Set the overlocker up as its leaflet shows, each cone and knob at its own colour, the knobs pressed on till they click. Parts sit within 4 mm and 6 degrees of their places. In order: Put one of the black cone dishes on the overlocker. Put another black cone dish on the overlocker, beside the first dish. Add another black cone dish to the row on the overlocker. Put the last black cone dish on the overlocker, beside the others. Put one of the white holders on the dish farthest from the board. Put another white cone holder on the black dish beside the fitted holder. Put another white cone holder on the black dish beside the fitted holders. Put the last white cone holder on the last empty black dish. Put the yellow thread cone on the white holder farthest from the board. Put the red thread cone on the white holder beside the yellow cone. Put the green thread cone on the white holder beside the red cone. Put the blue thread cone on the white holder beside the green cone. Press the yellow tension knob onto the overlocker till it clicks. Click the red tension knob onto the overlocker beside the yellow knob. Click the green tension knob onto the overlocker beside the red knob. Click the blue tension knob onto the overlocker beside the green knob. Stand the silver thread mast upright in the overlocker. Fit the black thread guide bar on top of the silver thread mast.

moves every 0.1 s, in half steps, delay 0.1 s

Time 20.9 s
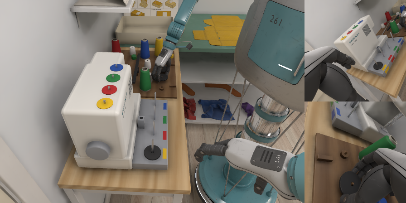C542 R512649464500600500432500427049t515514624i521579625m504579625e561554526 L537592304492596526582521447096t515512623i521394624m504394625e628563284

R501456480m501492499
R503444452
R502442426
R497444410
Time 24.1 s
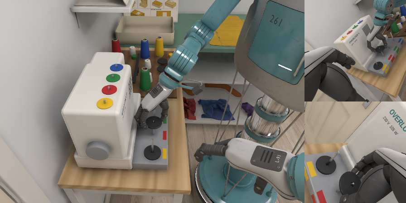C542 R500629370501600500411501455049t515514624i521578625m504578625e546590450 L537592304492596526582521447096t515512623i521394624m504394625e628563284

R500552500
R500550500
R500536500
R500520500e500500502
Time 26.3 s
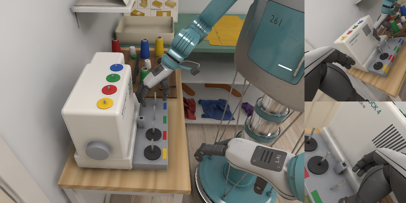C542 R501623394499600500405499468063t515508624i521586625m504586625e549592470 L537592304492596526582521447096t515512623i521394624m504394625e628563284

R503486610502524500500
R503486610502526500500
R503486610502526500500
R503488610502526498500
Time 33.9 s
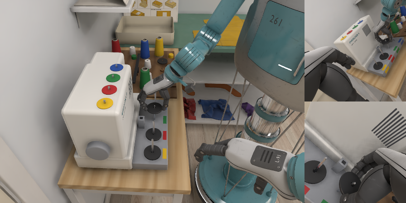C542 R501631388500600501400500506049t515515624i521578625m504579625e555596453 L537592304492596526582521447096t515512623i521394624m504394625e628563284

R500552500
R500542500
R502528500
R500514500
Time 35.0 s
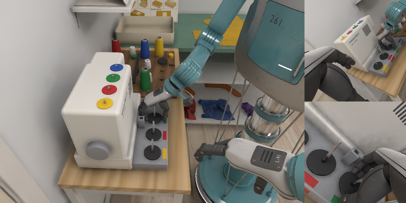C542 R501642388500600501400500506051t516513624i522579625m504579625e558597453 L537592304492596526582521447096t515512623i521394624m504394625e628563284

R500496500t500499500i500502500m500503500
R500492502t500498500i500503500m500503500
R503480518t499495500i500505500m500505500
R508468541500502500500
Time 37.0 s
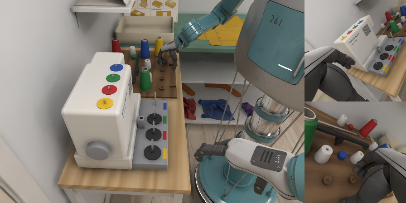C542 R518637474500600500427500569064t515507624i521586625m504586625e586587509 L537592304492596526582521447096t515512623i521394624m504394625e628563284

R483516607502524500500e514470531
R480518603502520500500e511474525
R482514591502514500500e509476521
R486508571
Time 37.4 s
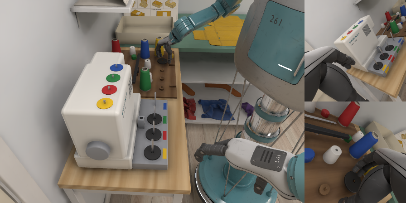C542 R515640496500600500439500579064t515507624i521586625m504586625e590580516 L537592304492596526582521447096t515512623i521394624m504394625e628563284

R494504540
R497500514
hold
R500500500
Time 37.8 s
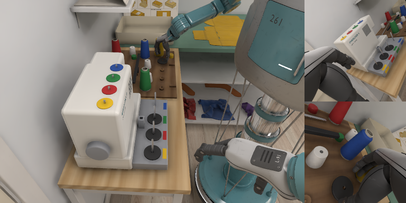C542 R513641503500600501440500580064t515507624i521586625m504586625e591577518 L537592304492596526582521447096t515512623i521394624m504394625e628563284

hold
R502510498
R500526498
R500534498
R500532500
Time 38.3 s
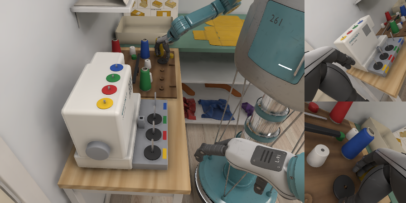C542 R513643503501600501440499580064t515507624i521586625m504586625e591579517 L537592304492596526582521447096t515512623i521394624m504394625e628563284

R500522500
R500510500
hold
R500500500
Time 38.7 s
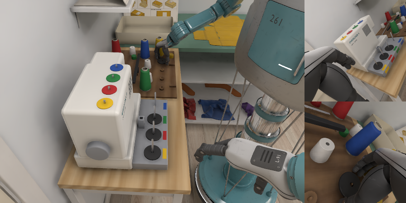C542 R513648503500600501440499580064t515507624i521586625m504586625e591580516 L537592304492596526582521447096t515512623i521394624m504394625e628563284

hold
Rt500503500i500497500m500497500
R500502500t500505500i500495500m500495500
Rt500505500i500495500m500495500
Rt500504500i500495500m500495500
Rt500504500i500495500m500495500
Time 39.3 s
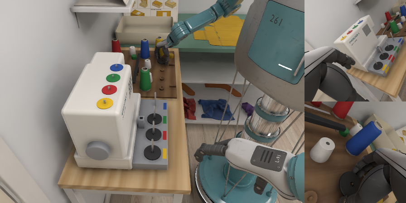C542 R513648503500600501440499580055t515511624i521582625m504582625e591581515 L537592304492596526582521447096t515512623i521394624m504394625e628563284

Rt500499500i500495500m500495500
Rt500503500i500498500m500499500
Rt500512499i500495499m500498499
Rt501520497i500490498m500496498
Rt501521497i500488498m500494498
Rt501521497i500486498m500492499
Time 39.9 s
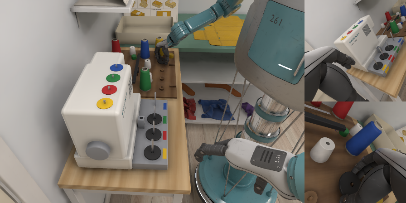C542 R513648503500600501440499580050t515514624i521579625m504579625e591581515 L537592304492596526582521447096t515512623i521394624m504394625e628563284

hold
R498496498
R496476492i499486498
R491454479500498500500e489490511
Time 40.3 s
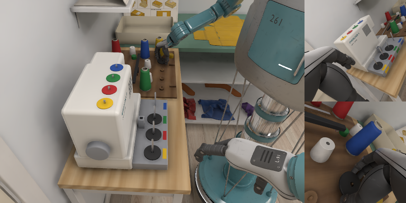C542 R513648503500600501440499580049t515514624i522578625m504578625e591581515 L537592304492596526582521447096t515512623i521394624m504394625e628563284

R483444449498486500500e475490511
R476442426500474500500e466494506
R475446418500466500500t503521496e460494502
R475452418500462500500
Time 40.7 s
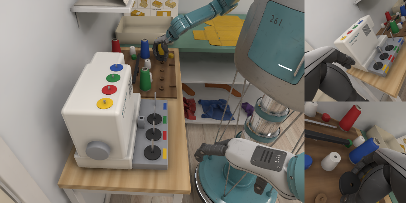C542 R509636491500600501431499572049t514514624i521578625m504578626e584579517 L537592304492596526582521447096t515512623i521394624m504394625e628563284

R477458422500462500500
R480462427500462500500
R482464427498462500500
R482464427498462500500
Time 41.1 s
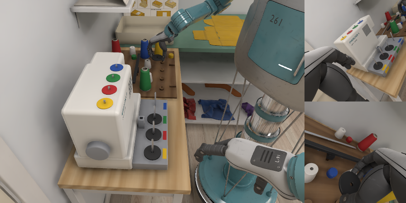C542 R505628477500600502415499553049t516514624i521578625m504578626e578578516 L537592304492596526582521447096t515512623i521394624m504394625e628563284

R484468429498462498500
R486472429500462500500
R490474429498462500500e459496487
R492478427498462500500
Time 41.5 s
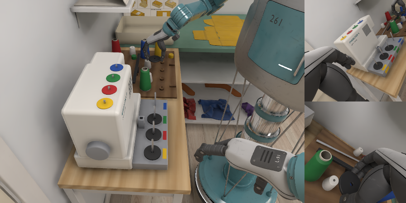C542 R502621462500600501404499528049t516514624i521578625m504578626e569578514 L537592304492596526582521447096t515512623i521394624m504394625e628563284

R495482426498462500500
R495488424498462500500
R499494420500462500500
R501500416500462500500
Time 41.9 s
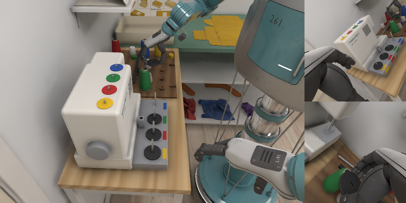C542 R500617446499600501400499500049t516514624i521578625m504578626e562579510 L537592304492596526582521447096t515512623i521394624m504394625e628563284

R503506414498464500500
R505510410498464500500
R508516406498462500500
R510520402500464500500
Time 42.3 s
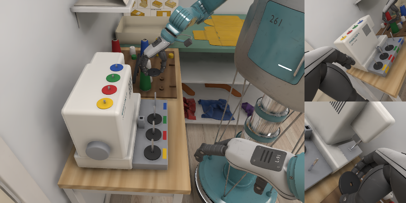C542 R501619428499600501404500473049t516514624i521578625m504578626e556584500 L537592304492596526582521447096t515512623i521394624m504394625e628563284

R509522410500474500500
R506518426498486500500
R503510456
R501502484
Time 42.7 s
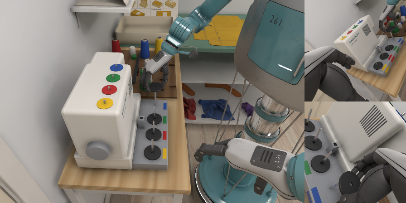C542 R503623410500600501411500455049t516514624i521578625m504578626e552589487 L537592304492596526582521447096t515512623i521394624m504394625e628563284

hold
Rt501520497m501492498
hold
R500502500
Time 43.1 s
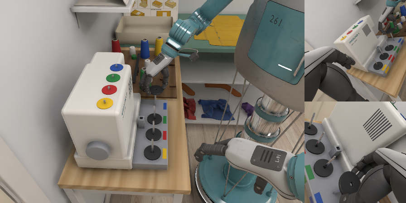C542 R503623407500600500411500455049t516514624i521578625m504578625e552589485 L537592304492596526582521447096t515512623i521394624m504394625e628563284

R498506502
R498512504
R498514504
R500520502
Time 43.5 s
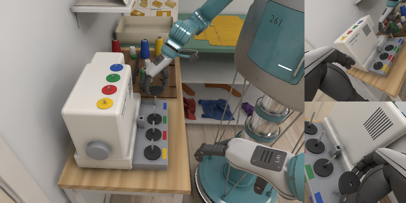C542 R503624408500600500411500455049t516514624i521578625m504578625e552590486 L537592304492596526582521447096t515512623i521394624m504394625e628563284

R500528500
R500538500
R500546500e508504500
R502550500
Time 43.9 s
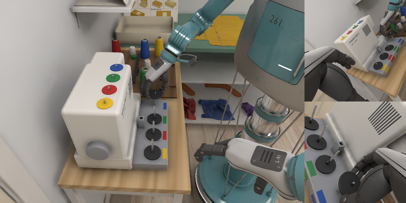C542 R502630408500600500411500455049t516514624i521578625m504578625e554591486 L537592304492596526582521447096t515512623i521394624m504394625e628563284

R500552500
R500544500
R500528500
R500514500
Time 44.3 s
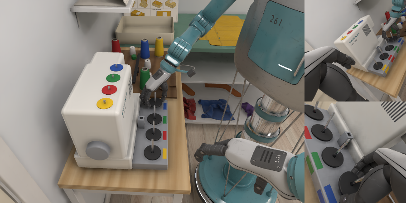C542 R502640408500600500411500455049t516514624i521578625m504578625e556592485 L537592304492596526582521447096t515512623i521394624m504394625e628563284

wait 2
R500500500
hold
Rt500516498i499490499m501494499
Rt500505500i500497500m500498500
R500498500t500499500i500501500m500501500
Rt500499500i500501500m500501500
R500496500t500499500i500502500m500502500
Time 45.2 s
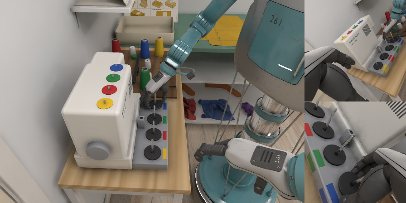C542 R503642408500600500411500455053t516512625i521580625m504579626e557592485 L537592304492596526582521447096t515512623i521394624m504394625e628563284

Rt500498500i500502500m500502500
R500492502t500496500i500504500m500504500
R495474512t500497500i500503500
R490452525500502500500t500499500
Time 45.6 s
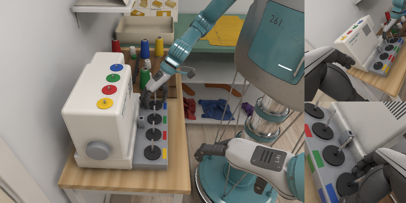C542 R502640408500600500411500455058t516509625i521583625m504582626e556592485 L537592304492596526582521447096t515512623i521394624m504394625e628563284

R483444551500510500500
R475448575500520500500
R471452588502528500500t500501500
R468456592502532498500
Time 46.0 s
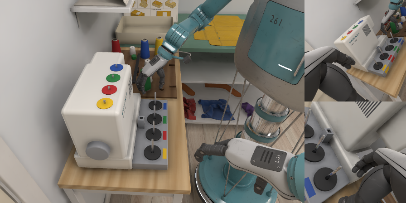C542 R498629420499600500407499464060t515509625i521584625m504583626e555588493 L537592304492596526582521447096t515512623i521394624m504394625e628563284

R470460594500534498500e501464552
R472468596500534500500
R478482599502532500500
R486502599502530500500
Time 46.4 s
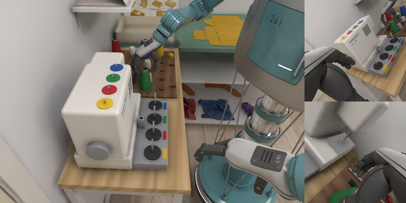C542 R492622441500600500401500487059t516510625i521584625m504583626e556581504 L537592304492596526582521447096t515512623i521394624m504394625e628563284

R501536586500526500500
R512564571500520500500
R517570553502512500500
R516556537
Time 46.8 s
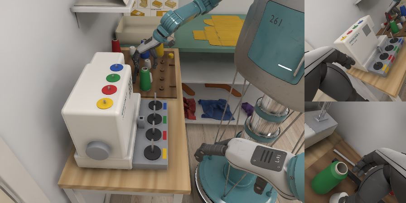C542 R493630458500600500400500504059t516510625i521584625m504583626e563577513 L537592304492596526582521447096t515512623i521394624m504394625e628563284

R511532519
R504512506
hold
hold
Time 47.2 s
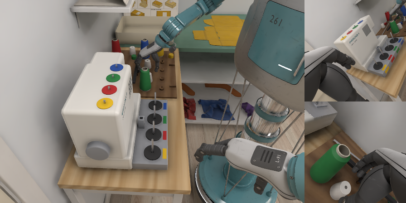C542 R495636461500600501400500505059t516510625i521584625m504583626e568577514 L537592304492596526582521447096t515512623i521394624m504394625e628563284

hold
R502522500t500504500i500495500m500495500
R502542500
R502544500t500505500i500495500m500495500
R500532500t499504500i500495500m500494500
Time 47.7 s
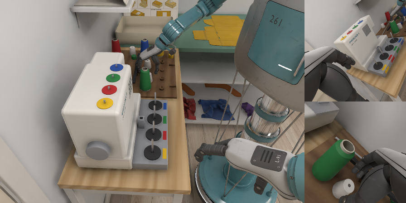C542 R495640461500600501400500505053t516512625i521580625m504580626e569579513 L537592304492596526582521447096t515512623i521394624m504394625e628563284

R500518500t499504500i500495500m500494500
Rt500504500i500495500m500494500
Rt500504500i500495500m500494500
R500500500t500505500i500495500m500494500
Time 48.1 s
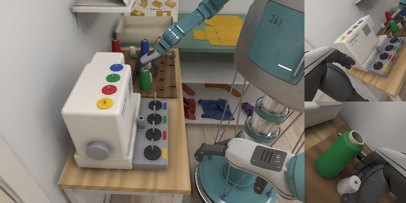C542 R495645461500600501400500505042t515517625i521574626m504573626e570581511 L537592304492596526582521447096t515512623i521394624m504394625e628563284

Rt500505500i500495500m500494500
Rt500505500i500494500m500494500
Rt500505500i500494500m500494500
Rt500505500i500494500m500494500
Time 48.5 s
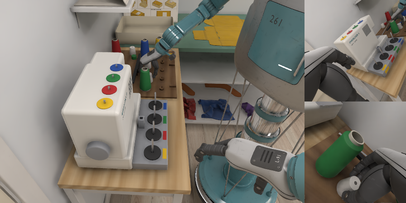C542 R495645461500600501400500505029t515522625i521567626m504565626e570581511 L537592304492596526582521447096t515512623i521394624m504394625e628563284

Rt500502499i500499499m500498499
Rt500510498i500495498m500497498
Rt501518495i499491497m500495497
R500496500t502522494i499488497m500493497
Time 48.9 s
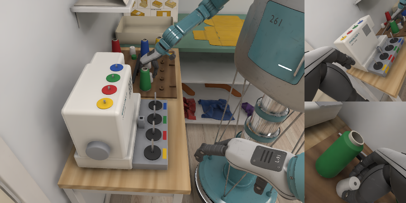C542 R495645461500600501400500505027t515523625i521565625m504564626e570581512 L537592304492596526582521447096t515512623i521394624m504394625e628563284

R500472500e489482511
R500442498t501517496i499489497
R500416496500496500500t500514497i500491497m501494498
R500402492500494498500
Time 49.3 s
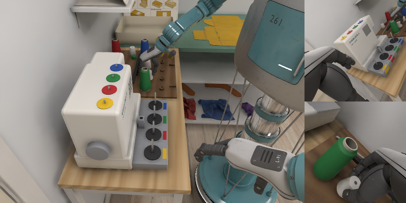C542 R495639461500600501400500505024t516525624i521565625m504564626e568578514 L537592304492596526582521447096t515512623i521394624m504394625e628563284

R503396482500490498500t501516496i500490497m501493497
R506400468500486500500t501519495i499489497
R509420444500482500500t501521494i499488496m500492497
R511442423500482500500
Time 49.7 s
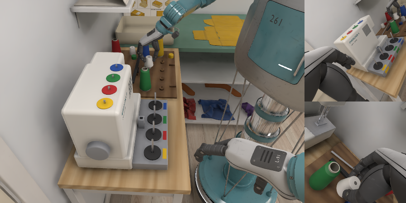C542 R496618457500600501400500498025t515524624i522564625m504564625e563570518 L537592304492596526582521447096t515512623i521394624m504394625e628563284

R514466405500482498500t501518496i499490497m500493498
R514482397500480498500t501515497i499491498m500494498
R513490393500478500500t501517495i499490497m501493497
R511492392498480500500t502520495i499488497m501492497
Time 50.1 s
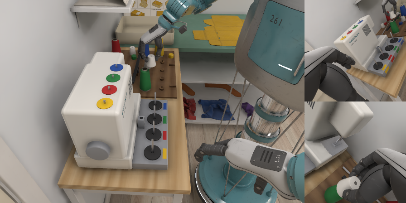C542 R499609436500600501402500482025t515524625i522564625m504564626e552579503 L537592304492596526582521447096t515512623i521394624m504394625e628563284

R511496392498480500500t502521494i499488496
R511498392498478500500
R508500394500478500500t501514496i499492497m500494497
R506502394500480500500t501516496i499490497m500493497e469512416
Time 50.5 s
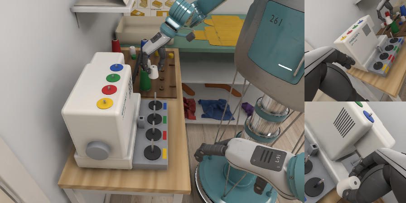C542 R501608416500600501405500470024t515525624i521564625m504564626e546584489 L537592304492596526582521447096t515512623i521394624m504394625e628563284

R502504394498480500500t501515496i499491497
R502506394498480500500t501518496i499490497
R501510392498480500500t501520495i499488497
R501512392500480502500t501521494i499488496m501492497
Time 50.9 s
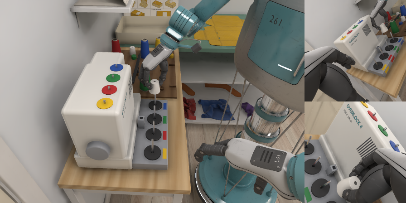C542 R501609393500600501410501456025t515524624i521564625m504563625e541586471 L537592304492596526582521447096t515512623i521394624m504394625e628563284

R496514394498482502500
R496516396498484500500
R494520395498486500500
R494522397498488500500
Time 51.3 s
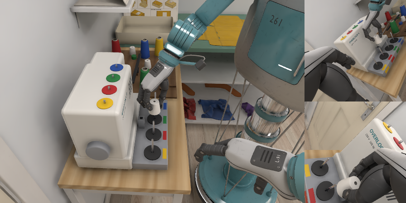C542 R501613368500600501418501443024t515525624i521564625m504564625e539584447 L537592304492596526582521447096t515512623i521394624m504394625e628563284

R495522414
R498520434
R498512464
R499506488
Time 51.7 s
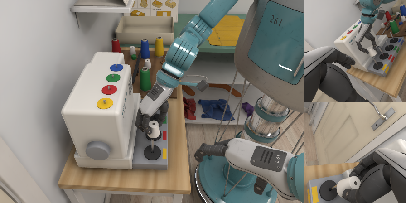C542 R500617352500600501420501440024t515525624i521564625m504564626e540581436 L537592304492596526582521447096t515512623i521394624m504394625e628563284

Rt500517496i500490497m500493498
Rt500514497i500492498m500494498
hold
R498502500
